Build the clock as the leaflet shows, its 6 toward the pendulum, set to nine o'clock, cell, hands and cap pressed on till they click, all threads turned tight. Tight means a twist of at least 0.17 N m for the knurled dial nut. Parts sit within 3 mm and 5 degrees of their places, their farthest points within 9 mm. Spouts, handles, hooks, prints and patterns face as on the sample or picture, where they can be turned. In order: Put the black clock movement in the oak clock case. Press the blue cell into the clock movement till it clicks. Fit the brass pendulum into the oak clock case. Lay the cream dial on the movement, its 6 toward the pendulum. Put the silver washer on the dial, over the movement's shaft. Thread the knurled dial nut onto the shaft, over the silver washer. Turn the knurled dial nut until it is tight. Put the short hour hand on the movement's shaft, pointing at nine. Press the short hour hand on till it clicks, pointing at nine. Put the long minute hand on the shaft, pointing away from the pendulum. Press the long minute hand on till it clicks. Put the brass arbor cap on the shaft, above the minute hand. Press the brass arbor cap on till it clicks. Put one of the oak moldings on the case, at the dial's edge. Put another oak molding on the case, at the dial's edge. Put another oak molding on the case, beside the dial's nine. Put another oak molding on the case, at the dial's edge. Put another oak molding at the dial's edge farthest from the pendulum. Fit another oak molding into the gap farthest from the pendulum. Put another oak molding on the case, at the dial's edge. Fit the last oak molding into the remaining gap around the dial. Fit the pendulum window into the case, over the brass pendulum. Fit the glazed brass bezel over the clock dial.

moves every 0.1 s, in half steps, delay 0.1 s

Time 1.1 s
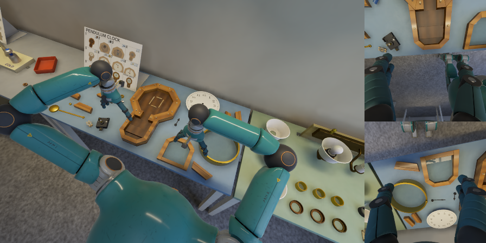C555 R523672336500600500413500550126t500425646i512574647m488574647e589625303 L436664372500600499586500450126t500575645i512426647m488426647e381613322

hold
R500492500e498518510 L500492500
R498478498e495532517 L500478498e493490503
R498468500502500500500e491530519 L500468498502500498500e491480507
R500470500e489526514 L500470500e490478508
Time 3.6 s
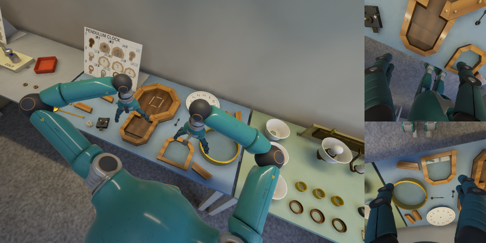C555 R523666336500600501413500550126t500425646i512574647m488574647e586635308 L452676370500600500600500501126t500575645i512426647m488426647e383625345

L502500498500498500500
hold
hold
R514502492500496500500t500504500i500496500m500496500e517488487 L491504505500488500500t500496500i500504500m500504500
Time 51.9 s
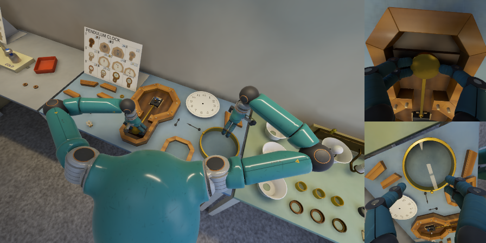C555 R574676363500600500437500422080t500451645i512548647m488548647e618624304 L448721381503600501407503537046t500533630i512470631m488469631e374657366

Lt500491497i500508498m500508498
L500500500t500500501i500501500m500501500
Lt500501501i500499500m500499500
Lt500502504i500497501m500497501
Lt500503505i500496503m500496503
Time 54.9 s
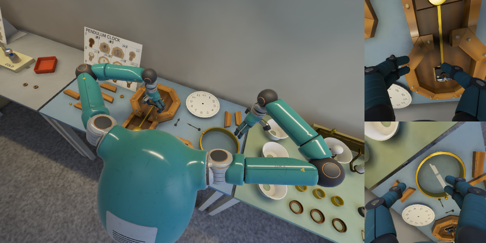C555 R594676360500600500418500443080t500451645i512548647m488548647e620624289 L479697411504600500421503562060t500539637i512462638m488462639e405644421

B515501474
hold
hold
hold
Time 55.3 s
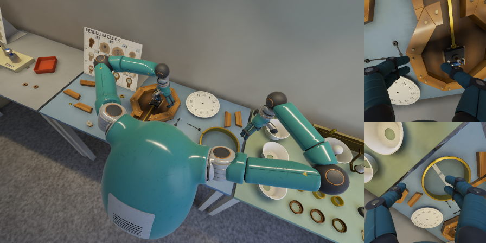C555 R599676358500600500414500449080t500451645i512548647m488548647e621624287 L487697417503600500426503567060t500539637i512462638m488462639e412644428

hold
hold
hold
hold
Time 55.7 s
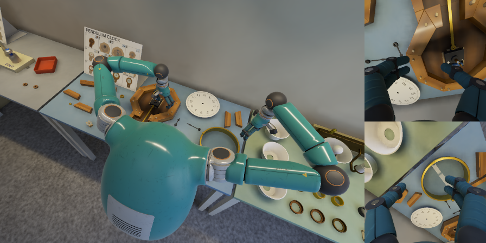C555 R599676357500600500414500448080t500451645i512548647m488548647e621624287 L487697416504600500425503567060t500539637i512462638m488462639e411644428

R496506511500496500500 L509502508500510500500t500500501i500498502m500499502
R491514527500492500500 L519504521500522500500t500508508i500494507m500494507
R485526550500488500500 L534508536502538502500t500509508i500494507m500494507
R478536567500484500500 L546512549502554502500i500492506m500493505
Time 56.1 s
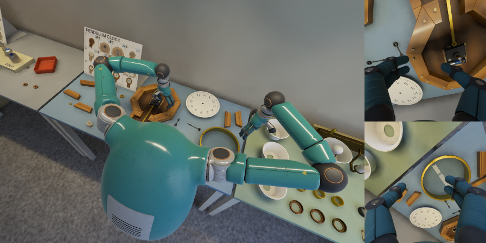C555 R598678361500600500416500445080t500451645i512548647m488548647e623627294 L489698420503600500434502575069t500544642i512458643m488458643e415645429

R474544581500480500500 L560514563502570502500m500496502
R470548590500478500500 L568514575504582503500t500501501i500497501
R470550594500476500500 L572516577504586503500
R469552596502476500500 L574516578502588502500
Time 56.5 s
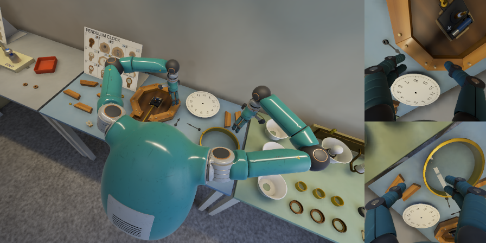C555 R593686377500600499424500434080t500451645i512548647m488548647e626636312 L501700432502600499474501597080t500549645i512452647m488453646e426648432

R467552596502476500500e483544601 L574516580502588502500
R470550594502476500500 L570516575502584500500
R469548596502474500500 L563518568502576500500
R470548592502476500500 L551518556502562500500
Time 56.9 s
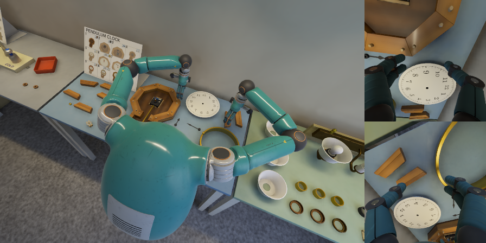C555 R586697398500600499438499422080t500451645i512548647m488548647e623647334 L517704449500600499538501593080t500549646i512452647m488452646e444651433

R471546584502478498500 L531524534502538500500
R475540573502480498500 L514528515502518498500
R483528554502486500500 L503520505
R490516535502492500500
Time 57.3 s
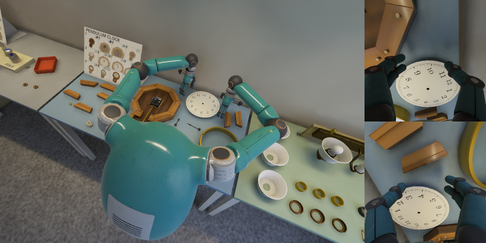C555 R579708418500600499453499412080t500451645i512548647m488548647e612655354 L524710457500600499565501576080t500549646i512452647m488452646e455653431

R495508515
L500500498
R500500500500500500500
hold
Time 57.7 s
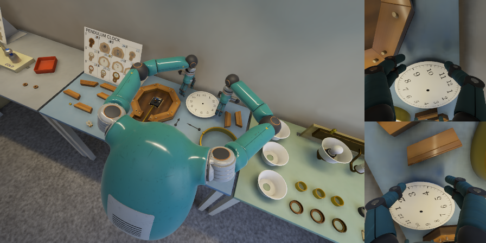C555 R578709422500600500456500410080t500451645i512548647m488548647e611656355 L524710457500600500565500576080t500549646i512452647m488452646e454653431

hold
R504514503 L500516500
R505528505 L502530498
R503536505 L502536498
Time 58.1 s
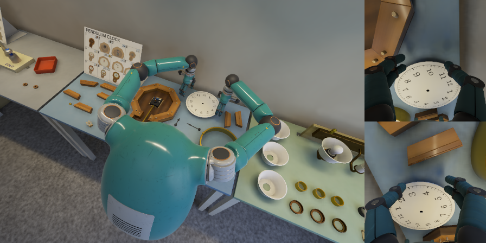C555 R578710422500600500456500410080t500451645i512548647m488548647e611657355 L524711457500600500565500576080t500549646i512452647m488452646e454654431

R503532505 L502534500
R502530502 L500530500
R500526500 L500526498
R496514501 L503516496
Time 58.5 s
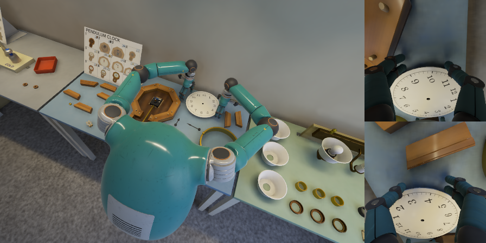C555 R579718423500600500456500410080t500451645i512548647m488548647e610660355 L524719457500600499565500576080t500549646i512452647m488452646e455657431

R493504505 L507506495
R491500507 L509500495
R491500505 L509498495
R491500505 L509498493
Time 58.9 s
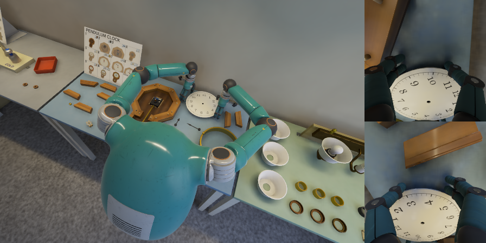C555 R578719424500600500456500410080t500451645i512548647m488548647e610661356 L526721456500600500565500576080t500549646i512452647m488452646e456659430

R491500507 L509500493
L507500495
hold
Rt500502500i500498500m500495500
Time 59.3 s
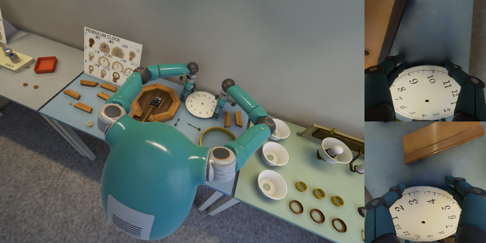C555 R577720424500600499456500410079t500452645i512546647m488551646e609662357 L527721456500600500564500577079t500548646i512453647m488451646e457659430

Rt500505500i500497500m500497500 Lt500495500i500503500m500503500
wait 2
R495490503 L505492495
R495484503 L505486495
R495486503 L505486495
hold
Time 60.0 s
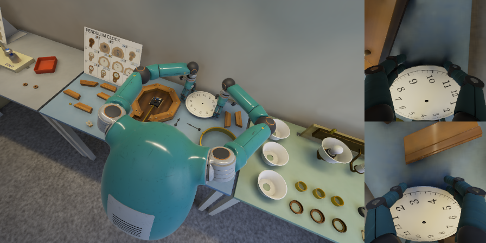C555 R577718424500600499456500410078t500454645i512545647m488552646e609661358 L527719455500600500564500576077t500547646i512454647m488451646e457658430

hold
hold
R495486503e500486502 L505490497
R495474503 L505476495
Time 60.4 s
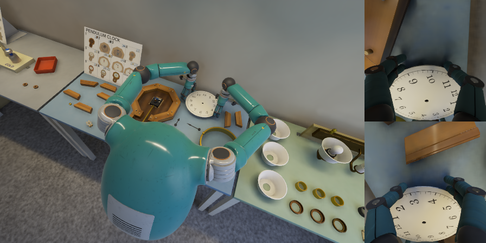C555 R577718424500600499456499410078t500454645i512545647m488552646e609661358 L527719455500600500564500577077t500547646i512454647m488451646e457658430

R495460503 L505460495
R496450501 L505450495
R494440499 L504442490
R491440492 L501442484
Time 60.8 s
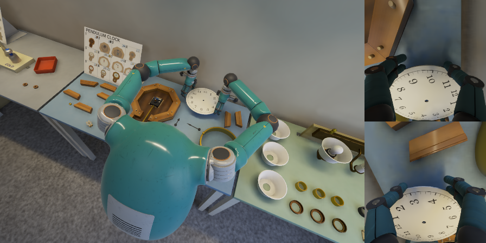C555 R577709424500600499456500410078t500454645i512545647m488552646e609656358 L527710455500600500564500576077t500547646i512455647m488451646e457654430

R487446482 L496446475
R484456475 L494456466
R484468475 L493468468
R487478482 L496480475
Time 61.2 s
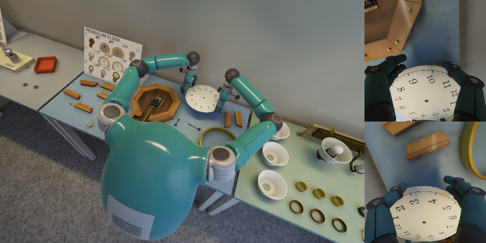C555 R575698419500600500456500410078t500454645i512545647m488552646e611651355 L524699450500600500564500576077t500547646i512455647m488451646e453648431

R492488490 L501490484
R494494499
hold
hold
B498502503
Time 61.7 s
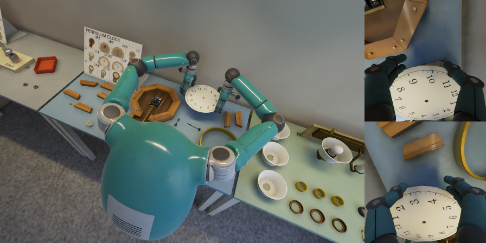C555 R574697417500600500456500410078t500454645i512545647m488552646e612650355 L524698449500600500564500576077t500547646i512455647m488451646e452647431

B494507512
B487515525
B481522536
L497498493500500498500 B476527544
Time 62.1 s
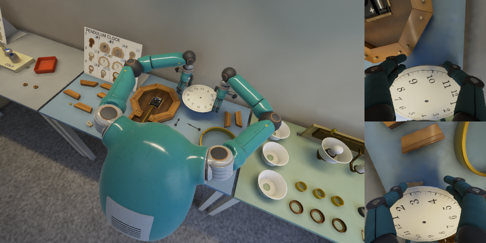C555 R564697420500600499460499408078t500454645i512545647m488552646e601650361 L512698449499600500561501580077t500547646i512455647m488451646e437647427

L501498494 B474530549
B473531550
B475528547
B479524540
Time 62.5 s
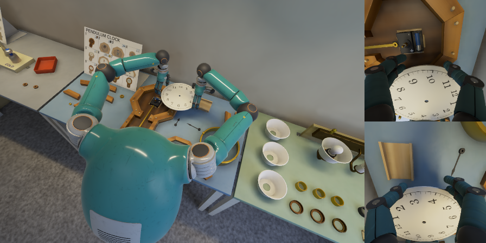C555 R534697424500600499472500404078t500454645i512545647m488552646e582650369 L479698446500600500549500587077t500547646i512455647m488451646e412647416

B484518530
B490511518
hold
hold
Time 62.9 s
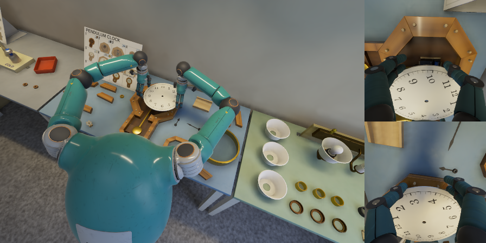C555 R512697424501600500482500402078t500454645i512545647m488552646e566650375 L455698440500600500541500591077t500547646i512455647m488451646e391647405

hold
hold
hold
hold
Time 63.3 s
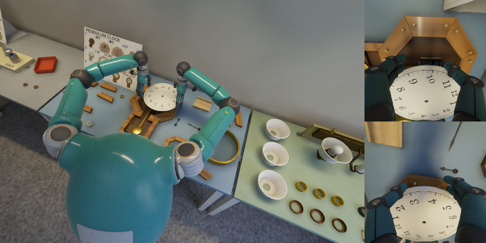C555 R513697424500600500482500402078t500454645i512545647m488552646e566650375 L456698441500600500541500591077t500547646i512455647m488451646e392647405

hold
R486502498502508500500 L503502507500508500500
R477504492502516500500 L497504516500516500500
R466506486500522502500 L494506523498524498500
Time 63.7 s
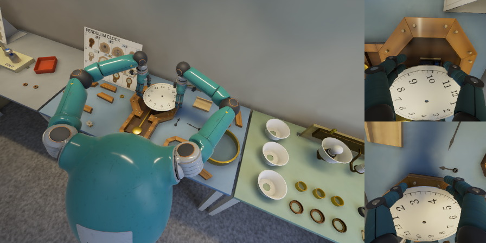C555 R512697424501600500480500402078t500454645i512545647m488552646e566650375 L456698442499600500543500590077t500547646i512455647m488451646e392647405

R458510483500528502500 L493510531498532498500
R452510484500534502500 L494512535500534500500
R450510483500534500500 L494512534500534500500
R448510485502534500500 L497510532500536498500
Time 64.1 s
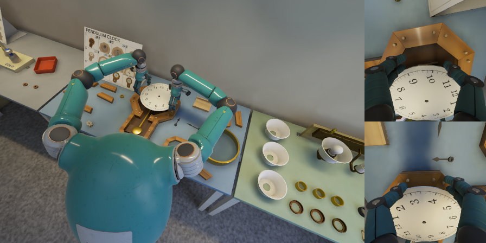C555 R504699420500600499460499408077t500454645i512545647m488552646e563652377 L453700448499600500560500580077t500547646i512455647m488451646e393648405

R449508487502532502500 L499510530500534498500
R457506491502526502500 L500510522498528500500
R466504494500520500500 L504506515498522500500
R480502499500512500500 L505504505
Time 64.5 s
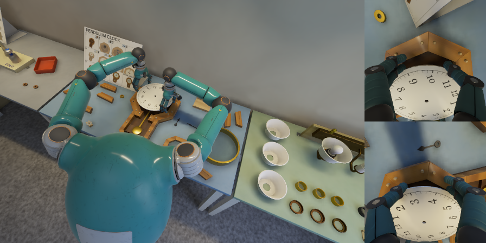C555 R494702417500600500440500420077t500454645i512545647m488552646e557655380 L451703456500600500578500563077t500547646i512455647m488451646e397649405

hold
R497498504502502502500
hold
R497498506
